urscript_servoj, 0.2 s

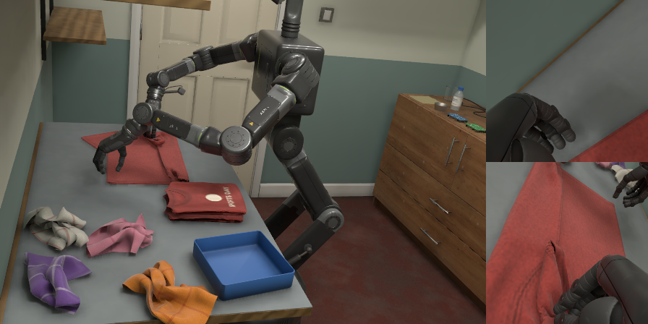R joints 55 50 -74 97 88 -49 -38, 438 -155 26, 0 0 -100, 28 96 0, 0, tips 15 43 124, 21 55 127, 3 51 124, -13 53 123, -29 54 110. L joints 47 30 -47 81 29 -68 37, 598 204 47, 0 0 -100, -100 0 0, 30, tips 15 -24 124, 21 -69 125, 4 -69 125, -12 -70 122, -28 -72 109. Torso joints 342. Base. Camera 608 1755 784, -26 -88 -40, -97 22 13
servoj([0.9686, 0.8696, -1.2981, 1.6919, 1.5420, -0.8588, -0.6552]) # right
rq_move(255) # right
set_thumb([0.015, 0.043, 0.124]) # right
set_index([0.021, 0.055, 0.127]) # right
set_middle([0.003, 0.051, 0.124]) # right
set_ring([-0.013, 0.053, 0.123]) # right
set_little([-0.029, 0.054, 0.110]) # right
servoj([0.8221, 0.5219, -0.8236, 1.4179, 0.5116, -1.1864, 0.6379]) # left
rq_move(175) # left
set_thumb([0.015, -0.024, 0.124]) # left
set_index([0.021, -0.069, 0.125]) # left
set_middle([0.004, -0.069, 0.125]) # left
set_ring([-0.012, -0.070, 0.122]) # left
set_little([-0.028, -0.072, 0.109]) # left
set_torso([0.342])
set_base([0.000, 0.000, 0.0000])

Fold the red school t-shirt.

servoj([0.9680, 0.8702, -1.2983, 1.6928, 1.5406, -0.8576, -0.6545]) # right
rq_move(181) # right
set_thumb([0.015, 0.023, 0.124]) # right
set_index([0.021, 0.070, 0.125]) # right
set_middle([0.004, 0.067, 0.124]) # right
set_ring([-0.013, 0.072, 0.123]) # right
set_little([-0.028, 0.070, 0.110]) # right
set_middle([0.004, -0.070, 0.125]) # left
set_ring([-0.012, -0.069, 0.121]) # left
set_little([-0.028, -0.071, 0.109]) # left
